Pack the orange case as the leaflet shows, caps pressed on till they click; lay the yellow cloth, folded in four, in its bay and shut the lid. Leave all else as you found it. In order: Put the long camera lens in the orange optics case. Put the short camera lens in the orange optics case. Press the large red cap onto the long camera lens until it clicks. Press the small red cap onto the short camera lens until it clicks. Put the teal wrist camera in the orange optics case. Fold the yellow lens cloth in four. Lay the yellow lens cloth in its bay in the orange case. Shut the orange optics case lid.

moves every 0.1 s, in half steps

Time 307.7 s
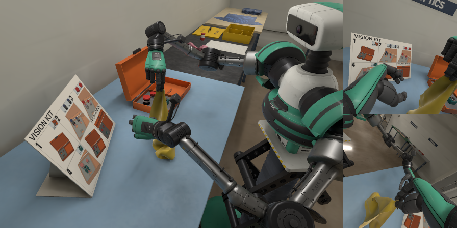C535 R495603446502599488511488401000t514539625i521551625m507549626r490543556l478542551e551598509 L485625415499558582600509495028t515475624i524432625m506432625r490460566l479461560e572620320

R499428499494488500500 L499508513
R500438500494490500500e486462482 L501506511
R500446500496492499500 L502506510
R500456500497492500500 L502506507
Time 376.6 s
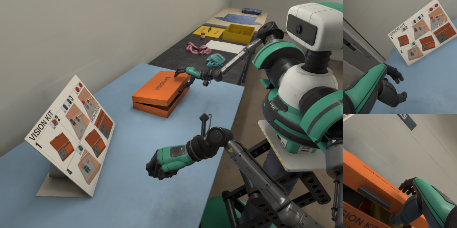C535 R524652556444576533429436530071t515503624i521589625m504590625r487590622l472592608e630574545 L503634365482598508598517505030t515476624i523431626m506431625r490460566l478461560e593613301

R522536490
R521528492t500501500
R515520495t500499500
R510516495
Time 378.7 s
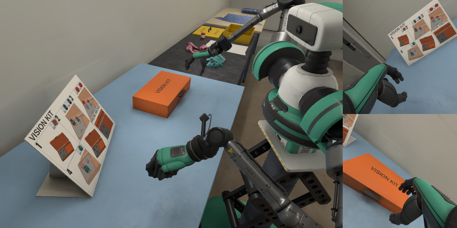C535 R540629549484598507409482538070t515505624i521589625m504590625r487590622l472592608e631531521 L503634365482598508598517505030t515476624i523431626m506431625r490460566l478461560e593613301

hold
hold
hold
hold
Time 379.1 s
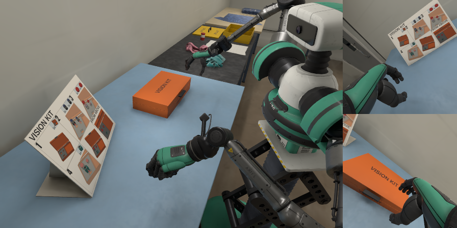C535 R540629550484598507409482538070t515505624i521589625m504590625r487590622l472592608e631532521 L503634365482598508598517505030t515476624i523431626m506431625r490460566l478461560e593613301

hold
hold
hold
hold
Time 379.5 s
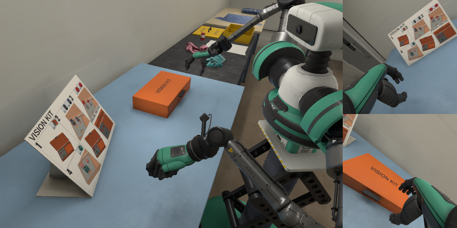C535 R540629550484598507409482539070t515505624i521589625m504590625r487590622l472592608e631532521 L503634365482598508598517505030t515476624i523431626m506431625r490460566l478461560e593613301

hold
hold
hold
hold
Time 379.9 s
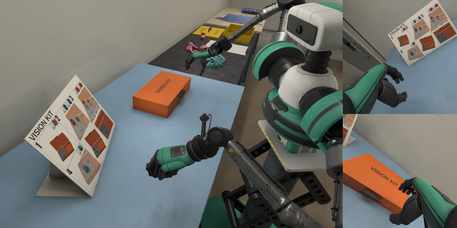C535 R540629550484598507409482539070t515505624i521589625m504590625r487590622l472592608e631532521 L503634365482598508598517505030t515476624i523431626m506431625r490460566l478461560e593613301

done
